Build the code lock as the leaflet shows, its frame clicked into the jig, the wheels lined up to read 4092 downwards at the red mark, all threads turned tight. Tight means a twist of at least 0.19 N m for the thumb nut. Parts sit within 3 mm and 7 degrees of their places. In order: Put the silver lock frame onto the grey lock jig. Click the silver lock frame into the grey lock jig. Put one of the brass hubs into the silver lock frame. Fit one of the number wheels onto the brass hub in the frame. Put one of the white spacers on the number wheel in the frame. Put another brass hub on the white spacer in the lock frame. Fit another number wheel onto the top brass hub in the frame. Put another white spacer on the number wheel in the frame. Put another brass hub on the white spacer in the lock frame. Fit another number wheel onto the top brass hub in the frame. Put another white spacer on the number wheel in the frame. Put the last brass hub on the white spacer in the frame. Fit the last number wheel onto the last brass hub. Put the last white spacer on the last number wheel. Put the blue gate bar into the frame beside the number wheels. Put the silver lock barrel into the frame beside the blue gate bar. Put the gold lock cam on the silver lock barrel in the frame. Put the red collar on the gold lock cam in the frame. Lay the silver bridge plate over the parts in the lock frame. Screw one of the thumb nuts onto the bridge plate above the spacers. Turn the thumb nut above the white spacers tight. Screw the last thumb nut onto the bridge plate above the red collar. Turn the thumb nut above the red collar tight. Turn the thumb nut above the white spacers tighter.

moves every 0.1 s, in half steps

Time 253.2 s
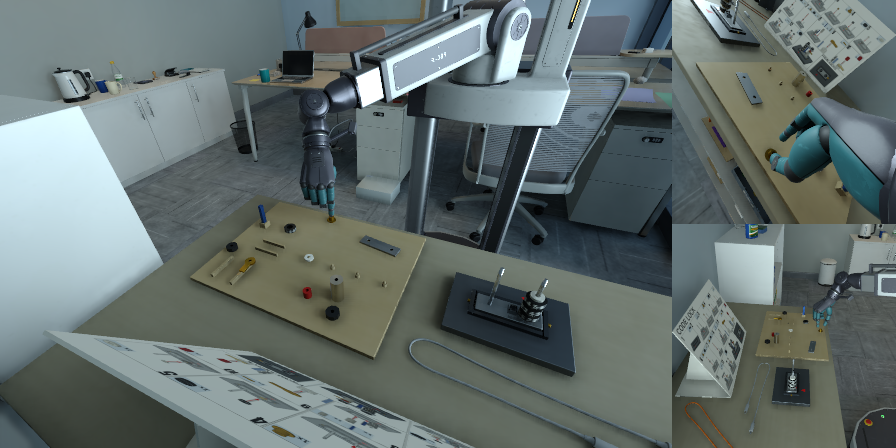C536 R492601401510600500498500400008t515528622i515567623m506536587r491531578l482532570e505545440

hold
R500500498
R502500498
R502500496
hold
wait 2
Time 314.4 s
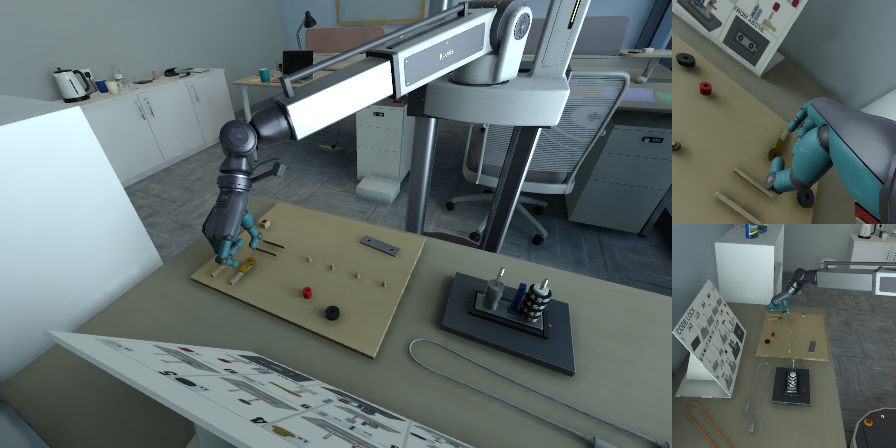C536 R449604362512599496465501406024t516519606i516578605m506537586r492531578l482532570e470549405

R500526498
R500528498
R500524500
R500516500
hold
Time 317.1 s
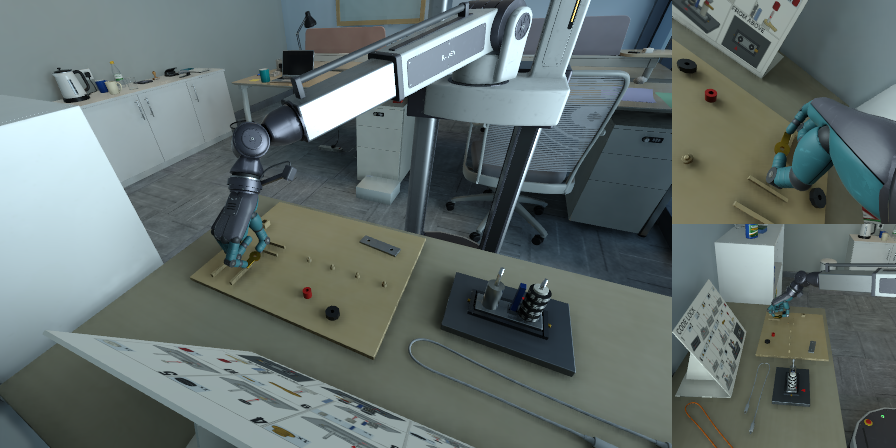C536 R455604361512599495457501410014t517524604i517573605m507533576r492530569l483530561e475549404

R592480475500540500500
R612478469500548500500
R622474467500552500500t500503499m500500501
R624474464498554500500i500497499m499500500
R622476465498556500500t500503500i500498500m500500499r500500498l501500500
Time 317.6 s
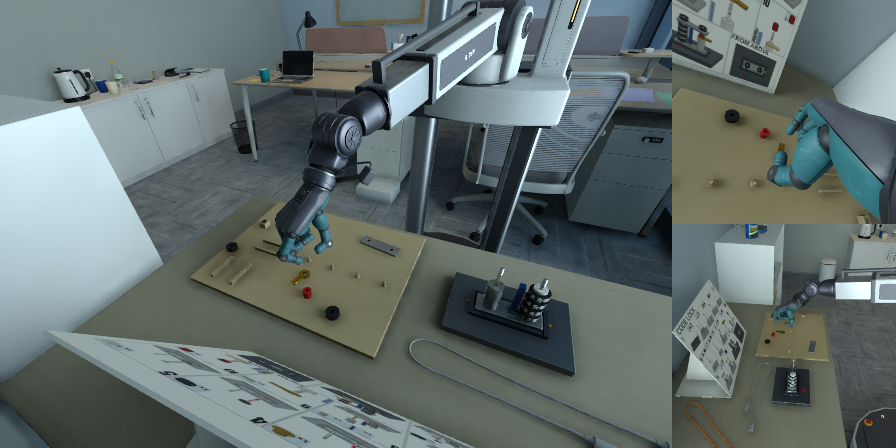C536 R483598353508599490424500436011t517526603i517570604m507533577r491529570l482531562e514543397

R624476464500556500500t500503500i500497500m500500497r500500497l501500499
R624474464500556498500t501500501i500499501m500503510r500502508l500501509
R622474465500554498500t501502501i500496501
R622476465500554500500t501502500
R588484473502540500500t500503500i501496500
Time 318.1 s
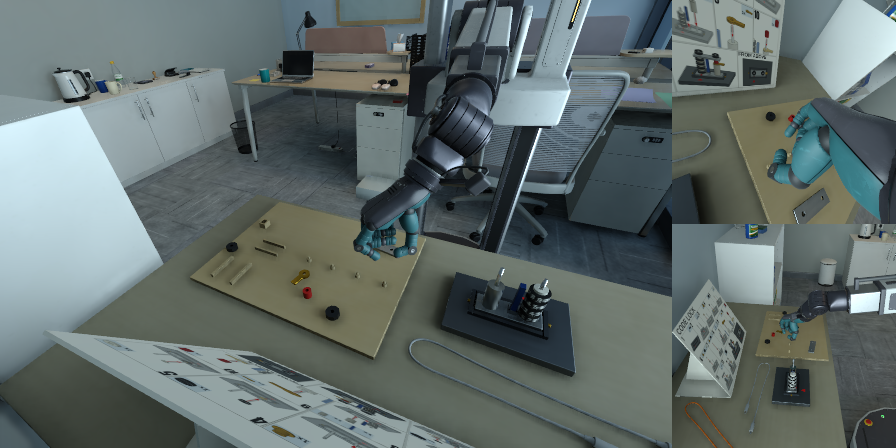C536 R519590343500599486401498486006t518529604i518566605m507536586r491531578l482532570e552537382

R537494487502518498500t500503500i501495499
Rt500503500i501495499
Ri501495499
R498500500500500500500t500502500i500495499
Rt500502500i500495499
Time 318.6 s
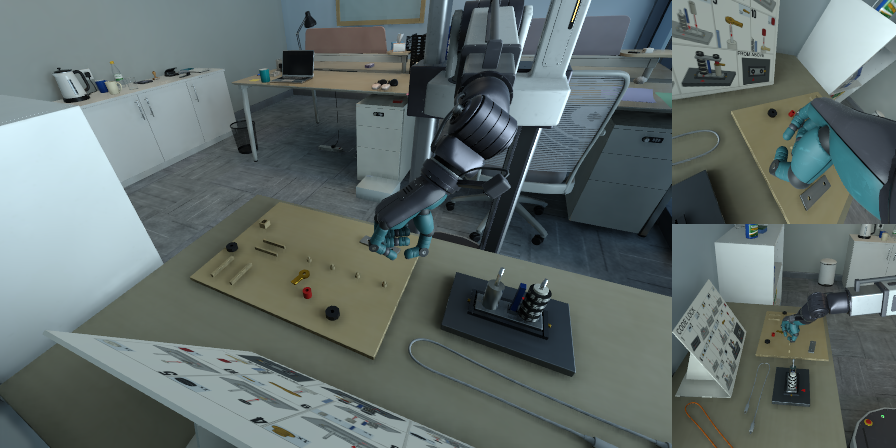C536 R522590342500599487400498490000t518533604i519559604m507536587r491531578l482532570e557537379

Rt500503500i500496499
Rt500504500i501496499
Rt500504500i501496499
Rt500504500
R496498500t500498500i499506502
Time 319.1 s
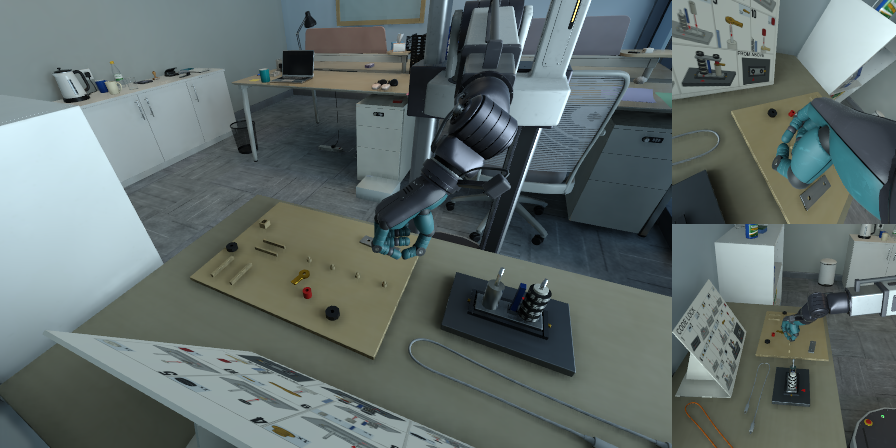C536 R522590342500599487400498490000t517538604i520553603m507536587r491531578l482532570e557537379

R492490501500498500500t500494501i498510502
R480488504500490500500t500490500i498513502
R451504512500476500500t500489501i498512501
R421522522502462498500t499489501i498511501
R400532528502452498500t498489502i498511500
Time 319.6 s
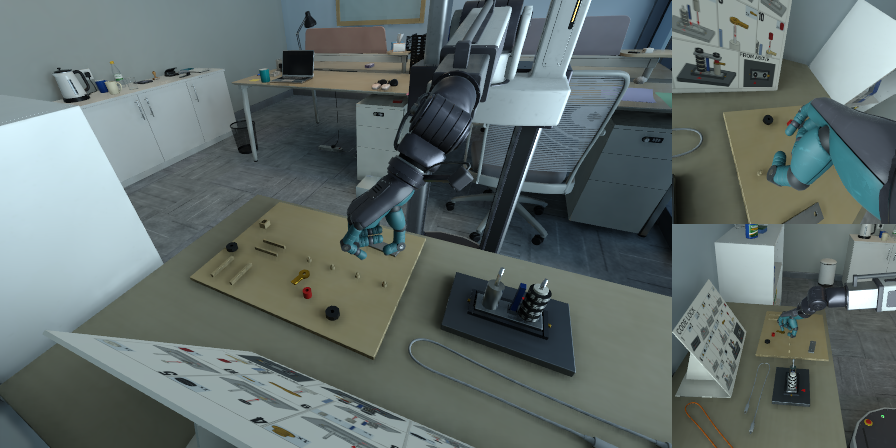C536 R509591346504599488405500469014t517525605i517571605m507536587r491531578l482532570e546537384

R388536529500448500500t499492501i499508500
R384540531500446500500
R390538529500448500500
R400534526500454502500
R421532520500462502500
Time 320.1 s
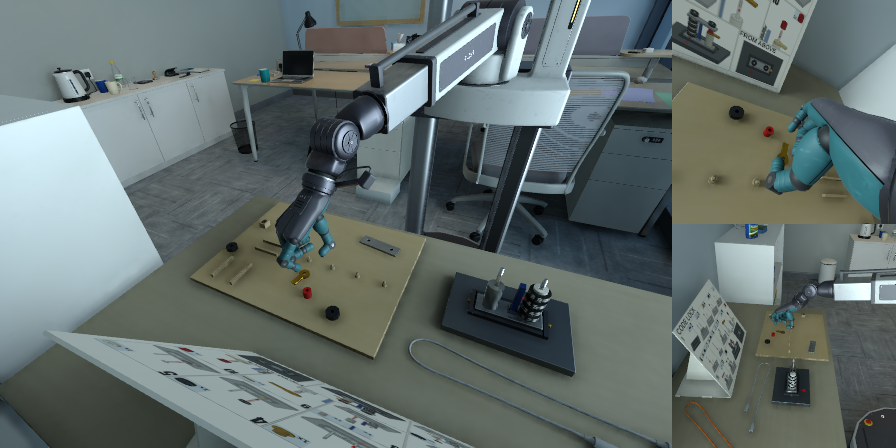C536 R481601353509599492429501429023t516518606i516578605m507536587r491531578l482532570e513545396

R455530512500478500500
R482526505
R496516502
hold
hold
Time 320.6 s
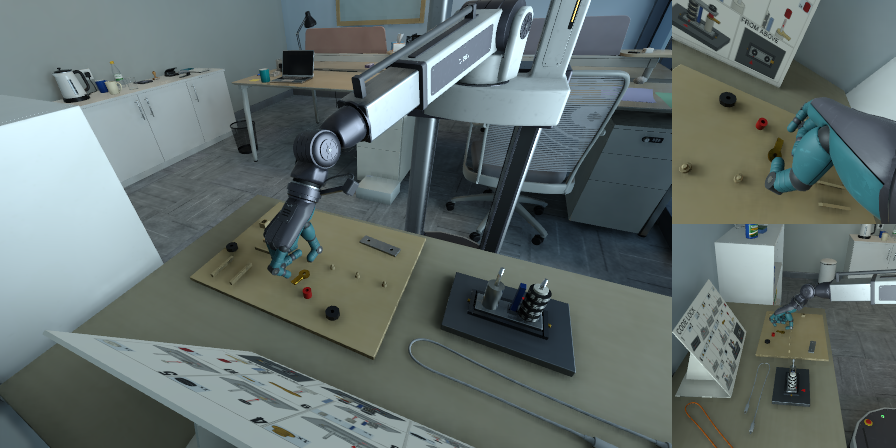C536 R477606354509599493434501425024t516518606i516578605m507536587r491531578l482532570e505550399

R498512498500498500500
R498526498500496500500
R498530498
R498526500
R498516500
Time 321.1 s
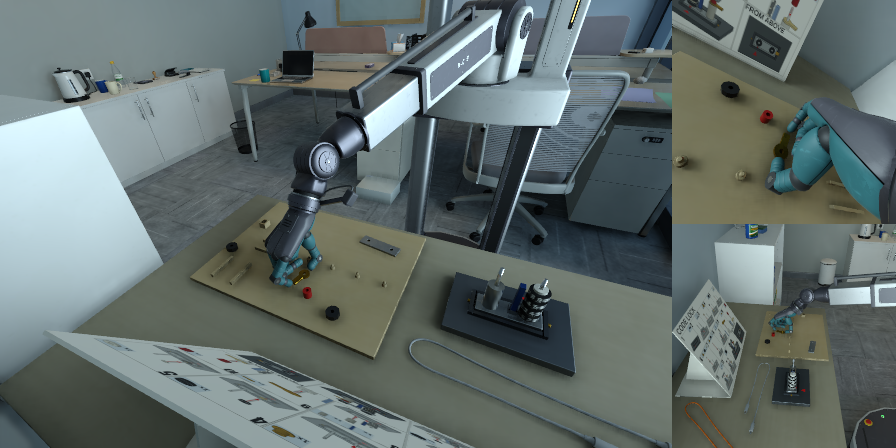C536 R477612354510599493435501424024t516518606i516578605m507536587r491531578l482532570e504554398

hold
Rt500502499i500498500
Rt500504498i500495500
Rt500504498
Rt501504499i501495500
Rt500501500i500499500
Rt500503500i500497499m500499498r500499498l501500499
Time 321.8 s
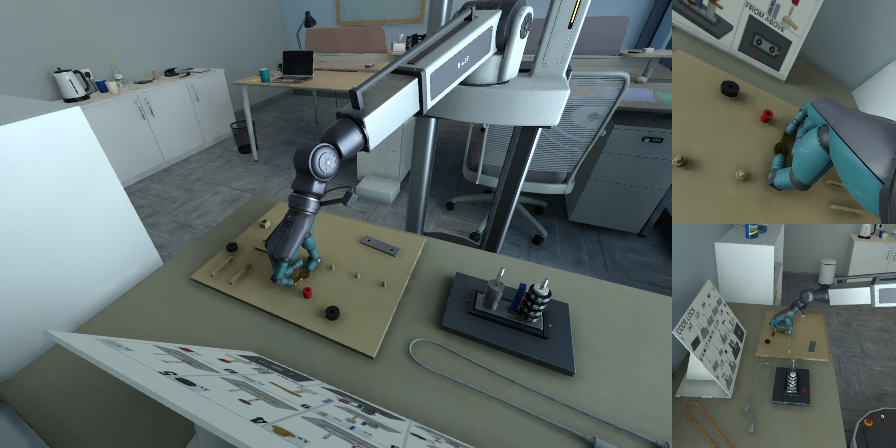C536 R477612354510599493435501424018t517522605i517574605m507536587r491531578l482532570e504555398

Rt500504499i500496498m500498496r500499496l501499497
Rm500498496l502499496
Rt500505499i500496499m500498496r500499496l502499496
Rm500498496r500499496l502500496
Rm500498496r500499496l501499496
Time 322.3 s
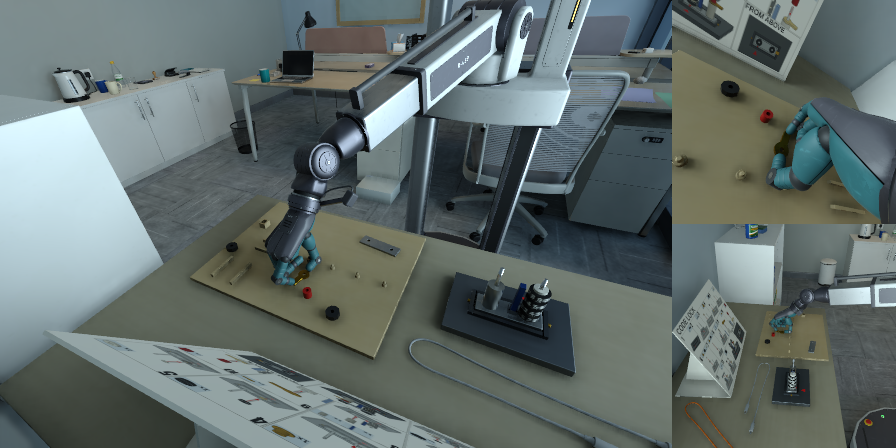C536 R477612354509599493435500424015t517523605i517572604m507533581r492530573l483531564e504555398

Rm500499496r500499496
R500494498m500499496r500499496l501500497
R500486498
R502482498i501495499m500500497r500499496
R506482498500502500500m500500497r500500496l500501499
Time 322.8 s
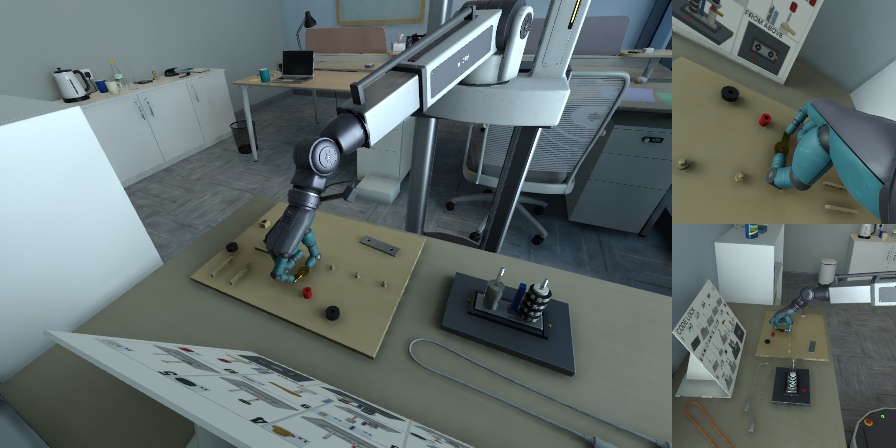C536 R477609354509599493435501424014t517523605i517572605m507532576r492529569l484530560e505553398

R516482495498508500500
R533480491498516500500
R563474483500530500500m500501498r500500497
R592470475500544500500
R610466469500552500500
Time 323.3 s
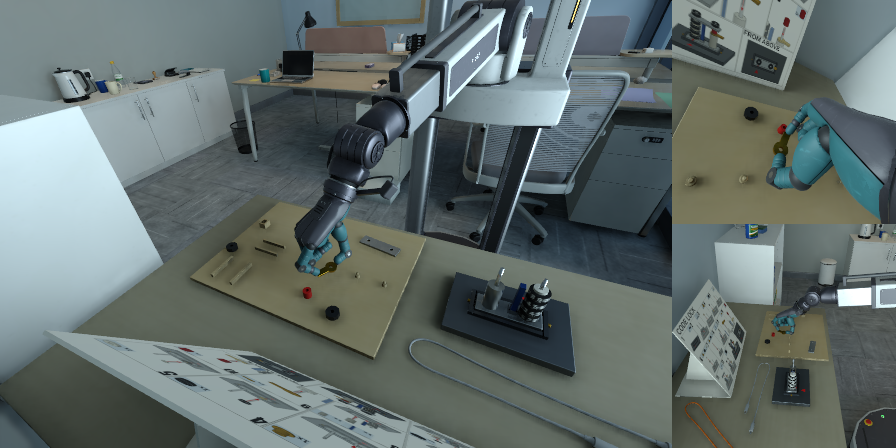C536 R494602350507599490417500444014t517523605i517572605m507533573r492529567l483531559e522547394

R620464467500558500500
R622464467500560500500
R622464467500558500500
R620464465500558500500
R620464465500558500500
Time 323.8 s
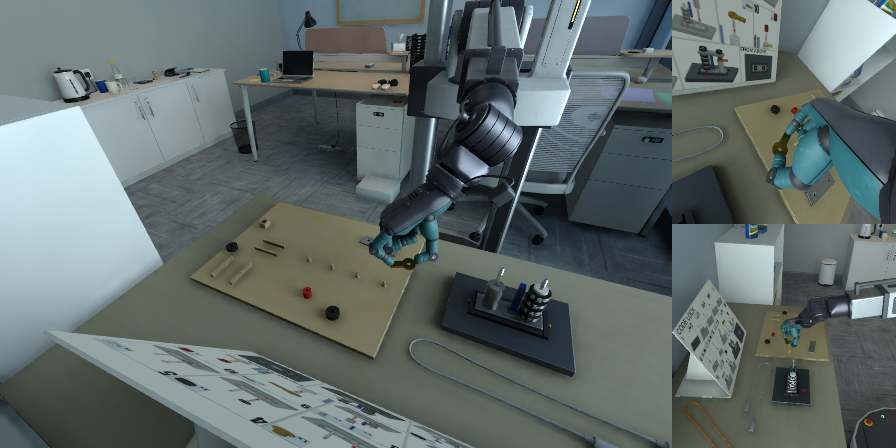C536 R527591341498599486400498497014t517523605i517572605m507533572r492529567l483531559e559539378

R622464465502558500500
R620466467502558498500
R606470468502552498500t500504498i500496499l501500500
R586478473502542498500t501503499r499500497
R553496484502526498500t501498500i500500501m500503514r499502511l499501512
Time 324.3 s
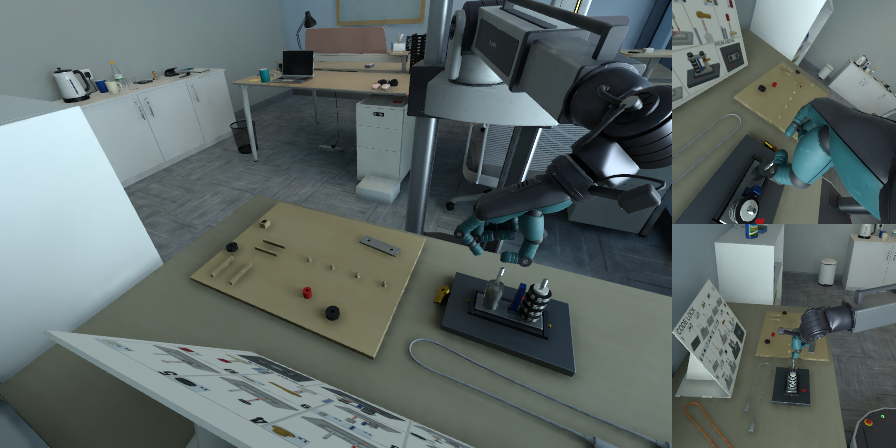C536 R555583333491599488409497542006t517529603i518567604m507533573r492529566l483531558e585532357

R521512492502510498500t500501501i500498501
R506512498t500503501i500496501
hold
Rt500504500i501495499
R498500500500500500500t500503500i501495499l500501501
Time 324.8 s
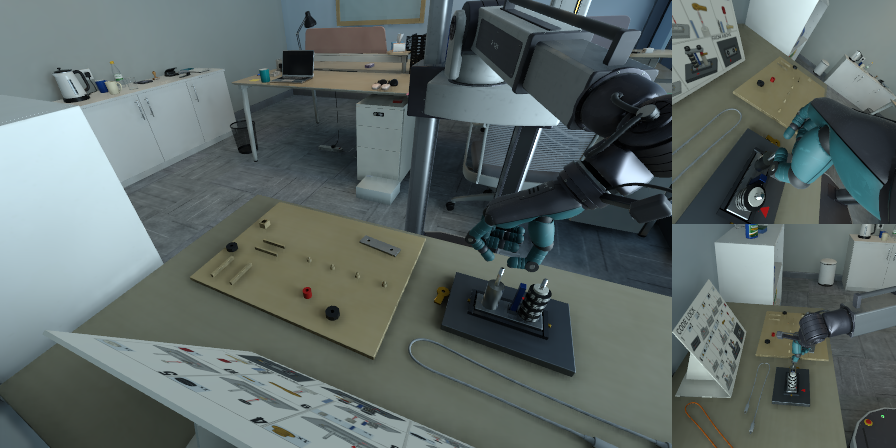C536 R556585333491599489410497544003t517531604i518563605m507536586r491531578l482532570e588533354

Rt500503500i501495499
Rt500503500i500495499
Rt500503500i500495499
Rt500503500i501495499
Rt500503500i501496499
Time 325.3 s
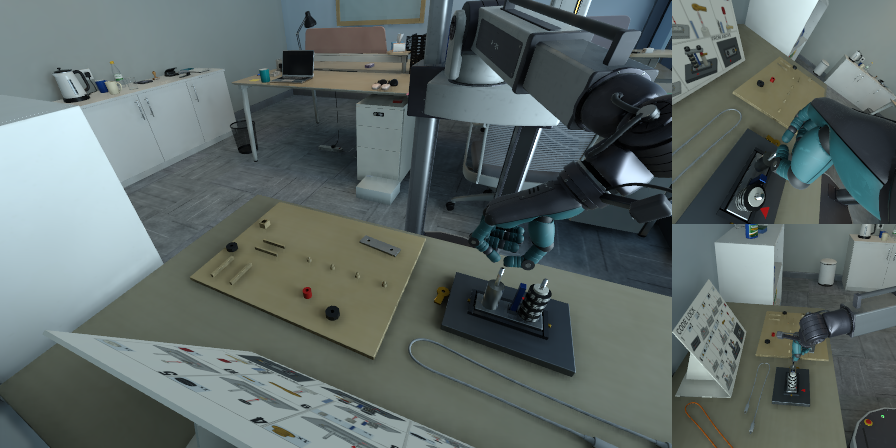C536 R556585333491599489410497544000t517536604i520554603m507536586r491531578l481532570e588533354

Rt500504500
R496494500t500499500i499506501
R496482500500496500500t500494500i498510502
R492480505500482500500t500490501i498513502
R483498509502454498500t500489500i498512501
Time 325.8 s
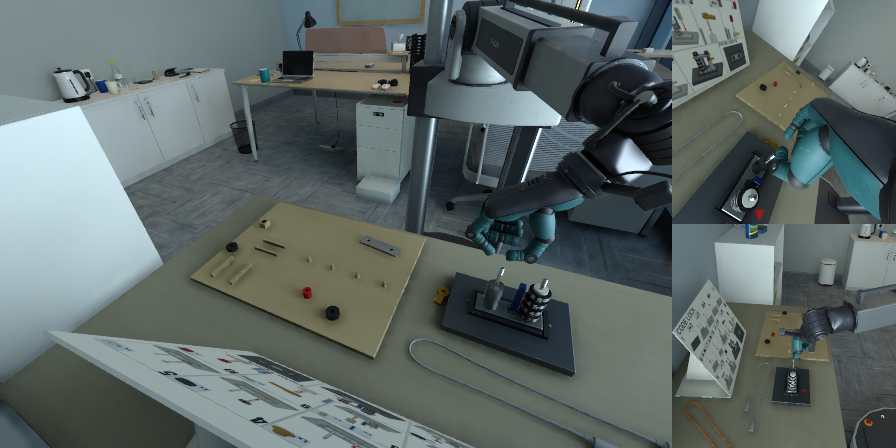C536 R555582333493599488406497534004t517531605i518564605m507536586r491531578l481532570e588531357

R473514514502432498500t499489500i498512501
R467522519500420500500t499489501i499511500
R467526521500412500500i499508500
R467526521500410498500
R465526521500412498500
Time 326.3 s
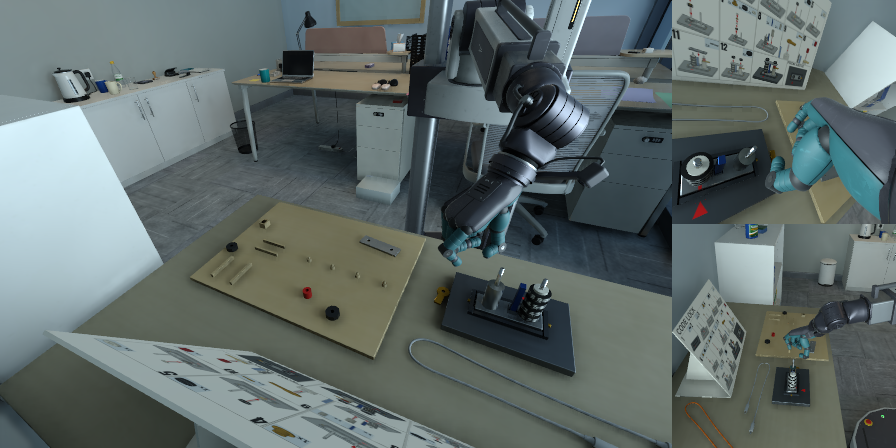C536 R548589338504599490409500458022t516519606i516577605m507536586r491531578l481532570e576535381

R467528519500414498500
R471532516500424498500
R477536512498444498500
R482542505498464498500
R488546503500478500500
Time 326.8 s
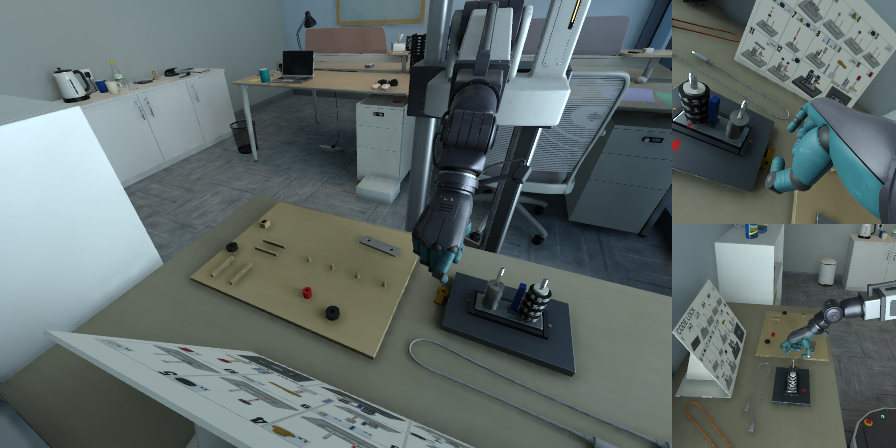C536 R543599342510599494444501417023t516519606i516577605m507536586r491531578l481532570e559542392

R494548502500488500500
R496546502
R496536500500498500500
R498518500
hold
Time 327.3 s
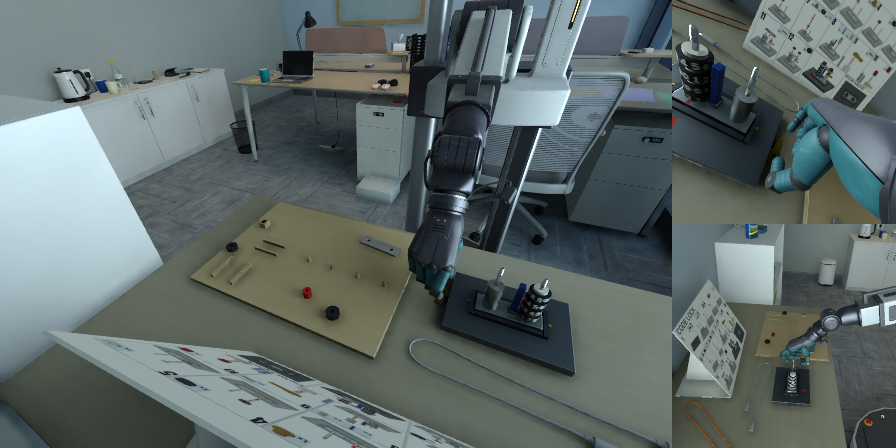C536 R542608342510599495448501415023t516519606i516577605m507536586r491531578l481532570e557550393

hold
R498500498
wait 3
R496500498
hold
hold
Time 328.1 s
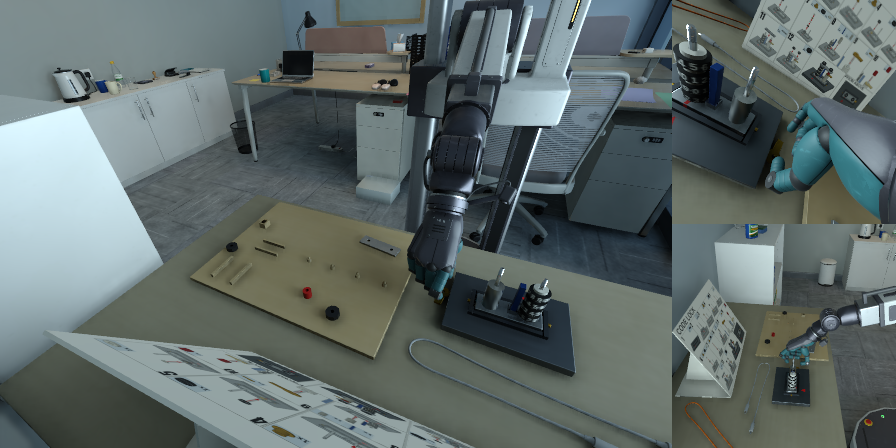C536 R542608342510599495448501415023t516519606i516577605m507536586r491531578l481532570e557550392

hold
R500516500
R500530502
R500532500
R500526500
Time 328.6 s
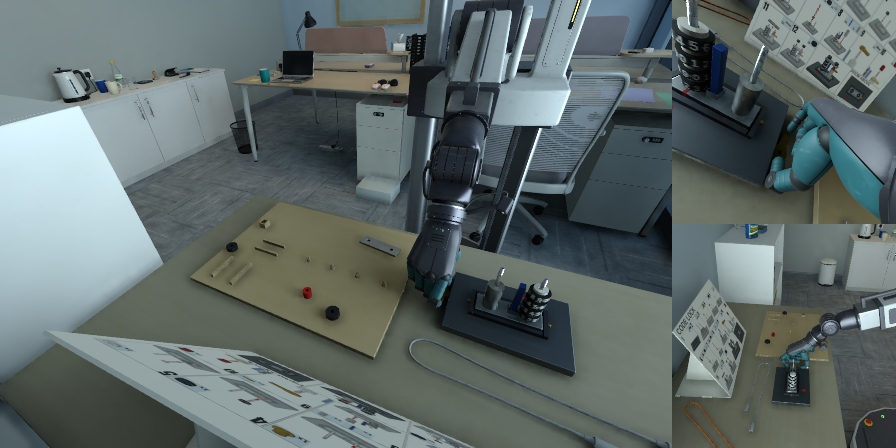C536 R542613342510599495448501415023t516519606i516577605m507536586r491531578l481532570e557554392

R498516500
R498506500
Rt500503499i500497500
Rt500504498i500495500
Ri501495500
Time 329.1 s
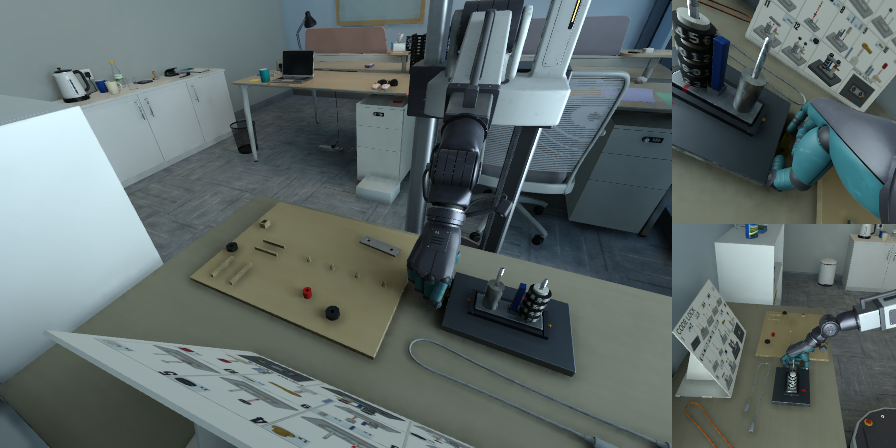C536 R542614342510599495448501415018t517522604i517575605m507536586r491531578l481532570e557556392

Rt501505499i501495500
Rt500501500i500499500
R498504500500500498500t500504499i500496499m500499497r500499497l501500498
Rm500498496r500499496l502499496
Rm500498496r500499496
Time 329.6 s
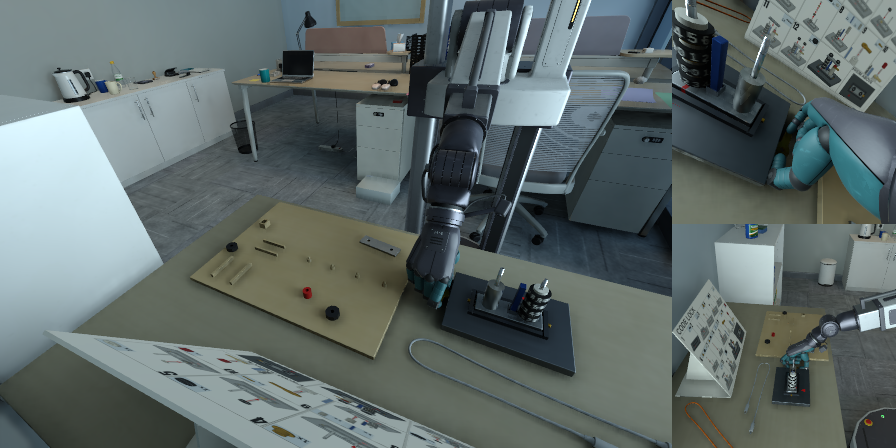C536 R542614342511599494448500415016t517523604i517574605m507535583r491530576l482532568e557556393

Rm500498496r500499496l502499496
Rm500498496r500499496l501499496
Rm500499496r500499496
R500500498m500499496r500499496l501500496
R500494498m500499496r500499496
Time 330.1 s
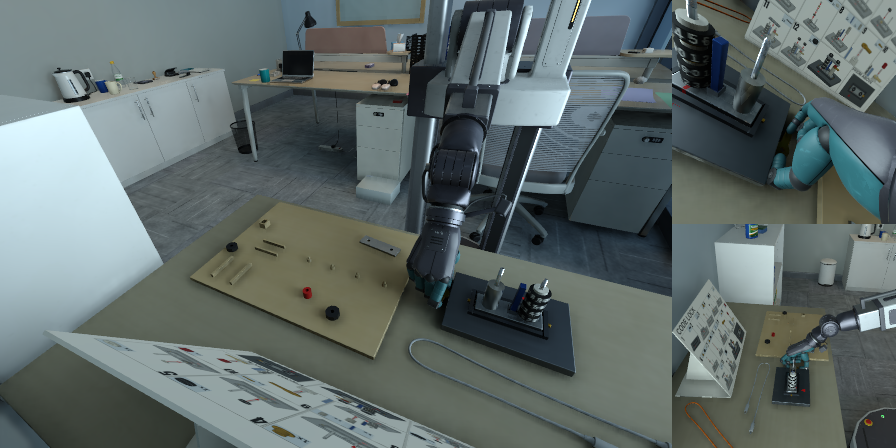C536 R542614342511599494448501415014t517523604i517572604m507533578r492529571l483531562e557556393

R496490500
R492486503t500504499i500496499m500500497r500500496l500500498
R488484505t500502499i500497499
R486484505t500502500m500501500r500501498l500500501
R486488505m500501502r500501500l501500503
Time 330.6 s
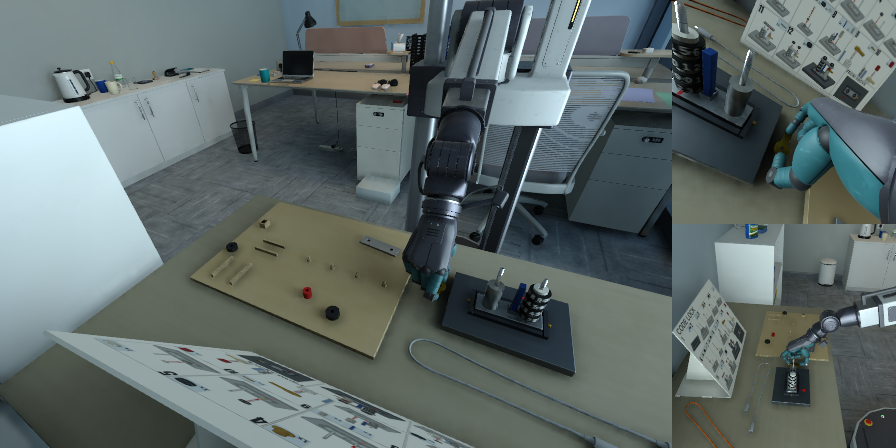C536 R540610343511599494448501415014t517524604i517573605m507533575r492529568l483531560e555553393

R492494503m500501503r500501501
Rl501501503
hold
hold
R498492500
R498484500500502500500
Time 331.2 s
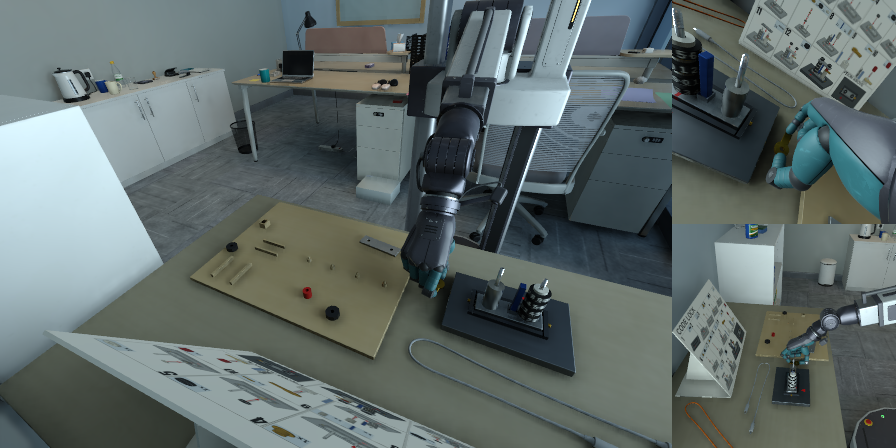C536 R540609344511599494448501415014t517524604i517572605m507533577r492530570l483531562e555551394

R498484500498510500500
R498490500496522500500
R496496502492536499500
R496498504490548499500
R496498504490554499500
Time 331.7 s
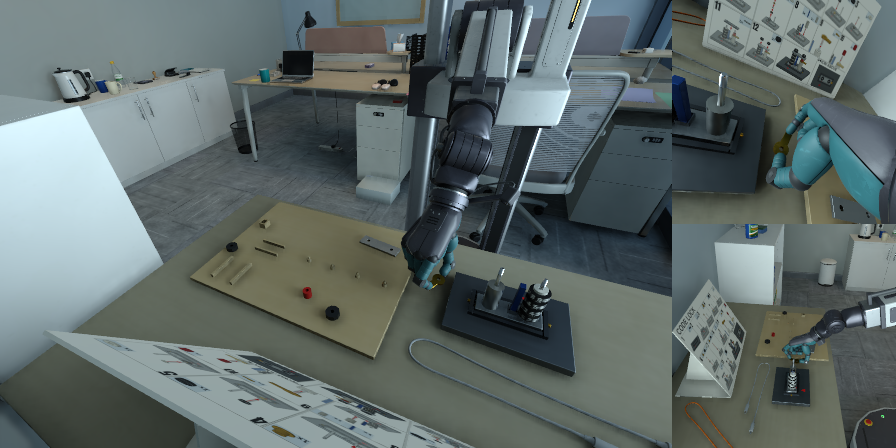C536 R539606344508599485424496435014t517524604i517572605m507533577r492530570l483531562e560550395

R498498504490554499500t500503499r500500499
R498498504490554499500i500497500l500500501
R498498502490554499500t500504499i500496499m500500499r500500497l501500500
R496500502490554499500i501495499m500500498r500499496l500500499
R496500504490554499500m500499497l501500498
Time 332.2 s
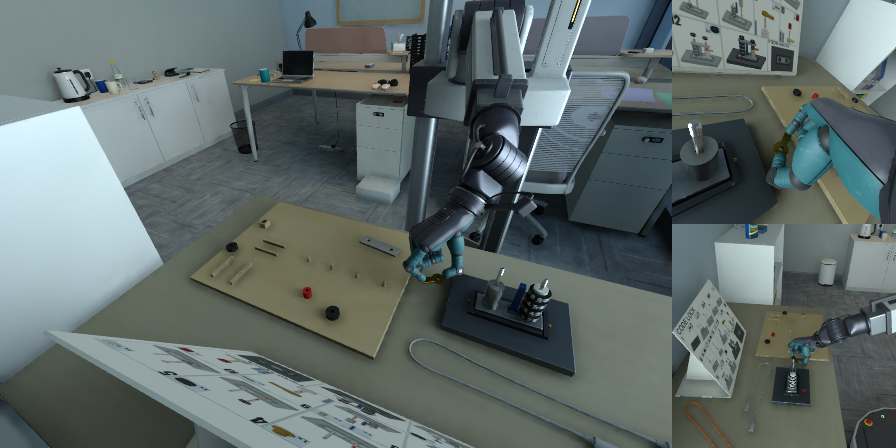C536 R538605345499596473402493481014t517524604i517572605m507533576r492530569l483531561e570552391

R498500504490556499500m500499497r500500496
R498500502492556499500
R498500502492552499500m500500498r499500497
R498498502492550499500
R498498500494540498500
